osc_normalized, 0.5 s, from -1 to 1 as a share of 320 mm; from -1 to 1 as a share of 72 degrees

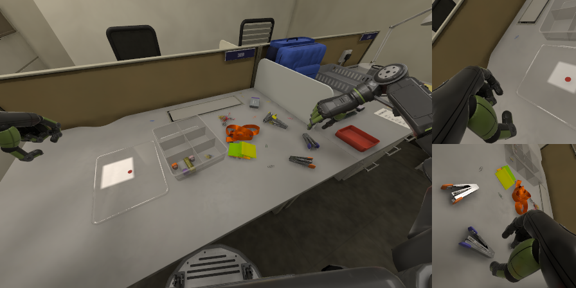R 506 -454 76, 21 0 -98, 2 100 0, 29, tips 15 16 124, 15 78 125, 6 44 74, -10 40 66, -22 39 60. L 397 401 160, 0 0 -100, -98 18 0, 17, tips 17 -24 107, 17 -69 107, 7 -43 74, -10 -40 66, -22 -39 60. Base. Head -6 46. Camera 101 -8 440, 69 -7 -72, -10 -100 0

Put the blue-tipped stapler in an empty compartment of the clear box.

[-0.033, 0.025, -0.117, -0.001, 0.001, -0.028, 0.39, 0.000, 0.000, 0.000, 0.000, 0.000, 0.000, 0.000, 0.000, 0.000, 0.000, 0.000, 0.000, 0.000, 0.000, 0.000, 0.000, 0.000, 0.000, 0.000, 0.000, 0.000, 0.64, 0.000, 0.000, 0.000, 0.000, 0.000, 0.000, 0.000, 0.000, 0.000, 0.000, 0.000, 0.000, 0.000, 0.000, 0.000, 0.000, 0.000, 0.000, 0.000, 0.000]
